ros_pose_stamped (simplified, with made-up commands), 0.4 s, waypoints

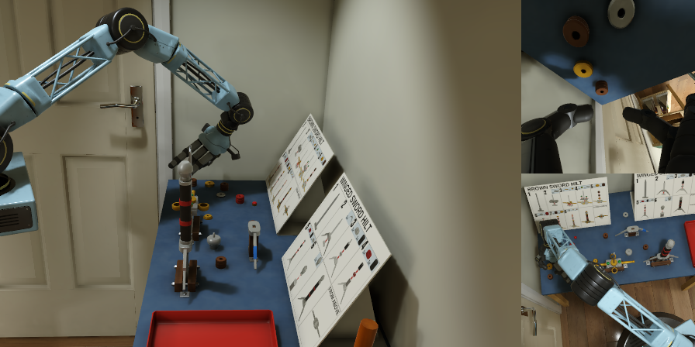R 732 339 79, -41 37 -84, -80 -59 13, 45, tips 0 -35 158, 30 125 157, 0 33 160, -30 124 157. Camera 113 -1361 791, 42 82 -37, 90 -44 4
pose: {position: {x: 0.7320, y: 0.3390, z: 0.0790}, orientation: {x: -0.846, y: 0.450, z: 0.278, w: 0.071}}
gripper: {position: 0.0445}
thumb: {thumb_x: 0.0000, thumb_y: -0.0348, thumb_z: 0.1580}
index: {index_x: 0.0303, index_y: 0.1247, index_z: 0.1569}
middle: {middle_x: 0.0000, middle_y: 0.0330, middle_z: 0.1605}
ring: {ring_x: -0.0303, ring_y: 0.1245, ring_z: 0.1570}

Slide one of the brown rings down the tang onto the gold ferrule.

pose: {position: {x: 0.7208, y: 0.3635, z: 0.0491}, orientation: {x: -0.853, y: 0.440, z: 0.273, w: 0.070}}
gripper: {position: 0.0444}
thumb: {thumb_x: 0.0000, thumb_y: -0.0351, thumb_z: 0.1581}
index: {index_x: 0.0303, index_y: 0.1240, index_z: 0.1577}
middle: {middle_x: 0.0000, middle_y: 0.0335, middle_z: 0.1603}
ring: {ring_x: -0.0303, ring_y: 0.1238, ring_z: 0.1573}
